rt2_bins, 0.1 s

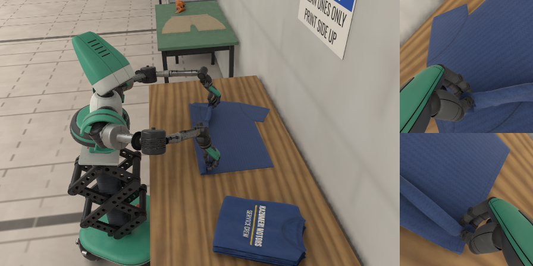R 508 -166 844, -35 0 -94, 94 0 -35, 0, tips 15 47 121, 27 56 125, 5 58 125, -13 52 122, -27 55 109. L 602 329 876, -29 0 -96, -96 0 29, 0, tips 16 -48 121, 22 -61 126, 4 -57 124, -13 -53 122, -27 -56 109. Base. Camera 354 -1472 2019, 8 80 -60, 99 -12 -3

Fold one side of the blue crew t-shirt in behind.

0 129 128 125 128 132 128 255 128 128 128 128 128 128 128 128 128 128 128 128 128 128 128 130 128 120 128 132 128 255 128 128 128 128 128 128 128 128 128 128 128 128 128 128 128 128 128 128
